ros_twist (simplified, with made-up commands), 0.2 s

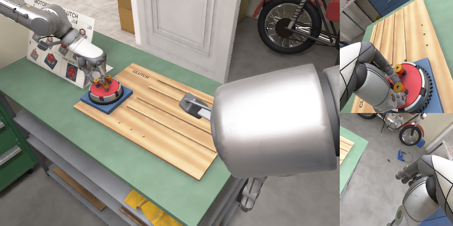R 535 -317 304, 0 0 -100, 100 0 0, 104, tips 9 -10 133, 25 112 135, 7 113 135, -11 113 131. L 558 341 90, 0 0 -100, -57 82 0, 9, tips 16 -32 134, 17 -67 135, 7 -48 68, -11 -46 60. Camera 283 -391 659, 45 55 -71, 76 -65 -2

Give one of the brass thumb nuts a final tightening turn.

right_twist: {linear: {x: 0.000, y: 0.000, z: 0.000}, angular: {x: 0.00, y: 0.00, z: 0.00}}
right_gripper: {position: 0.104}
right_thumb: {thumb_x: 0.000, thumb_y: 0.000, thumb_z: 0.000}
right_index: {index_x: 0.000, index_y: 0.000, index_z: 0.000}
right_middle: {middle_x: 0.000, middle_y: 0.000, middle_z: 0.000}
right_ring: {ring_x: 0.000, ring_y: 0.000, ring_z: 0.000}
left_twist: {linear: {x: 0.002, y: 0.004, z: 0.000}, angular: {x: 0.00, y: 0.01, z: 0.85}}
left_gripper: {position: 0.015}
left_thumb: {thumb_x: 0.000, thumb_y: 0.011, thumb_z: 0.004}
left_index: {index_x: 0.000, index_y: -0.006, index_z: -0.002}
left_middle: {middle_x: 0.000, middle_y: 0.005, middle_z: 0.038}
left_ring: {ring_x: 0.000, ring_y: 0.012, ring_z: 0.034}
